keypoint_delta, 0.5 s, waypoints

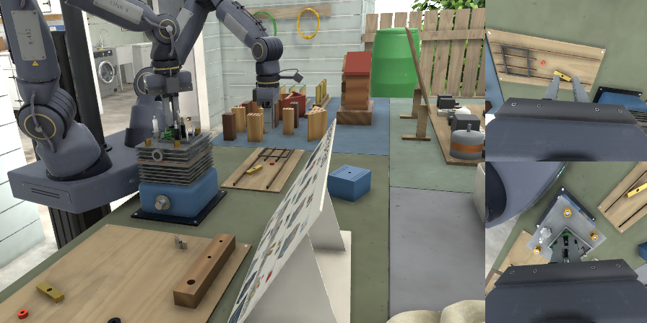R -192 237 988, 0 100 0, 90 0 43, 9. L 65 308 1151, 0 100 0, -26 0 -96, 26. Base. Camera 462, -2 34 94, 100 5 0

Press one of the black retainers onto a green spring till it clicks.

R500506499495501499503501503 L500500500 B500500500
